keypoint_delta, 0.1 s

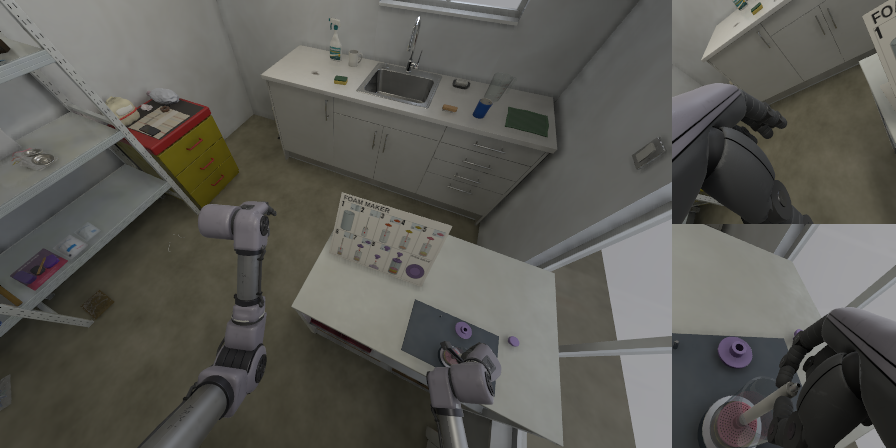R 408 809 24, 5 100 2, 92 -5 40, 2, tips 15 33 108, 22 54 110, 5 45 63, -12 43 56, -28 40 51. L -218 599 362, 0 100 0, -11 0 -99, 96, tips 15 12 123, 26 -105 124, 5 -106 125, -16 -106 122, -40 -102 103. Base. Camera 942, 0 85 53, 100 0 0

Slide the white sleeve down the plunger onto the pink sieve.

R500505500505500502496500498t502508497i499493495m500499501r500500501l500499500 L500500500 B500500500
